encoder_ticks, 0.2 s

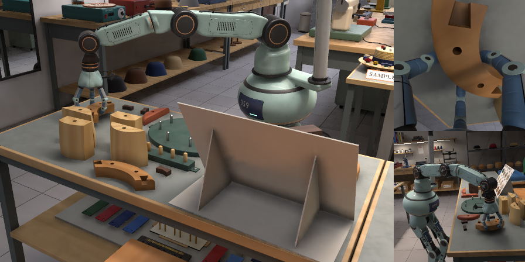R joints 19 71 29 3 71 -84, 667 -234 46, 4 -1 -100, 43 90 1, 69, tips 0 -42 146, 37 21 149, -36 24 147. Torso joints 290. Base. Camera 1199 1194 591, -54 -75 -39, -82 58 2
2263,2858,2375,2077,2858,1091,69,0,-42,146,37,21,149,-36,24,147,290,0,0,2048

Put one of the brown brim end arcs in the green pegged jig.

2241,2736,2576,2074,2779,1125,54,0,-32,144,19,11,145,-20,18,144,290,0,0,2048
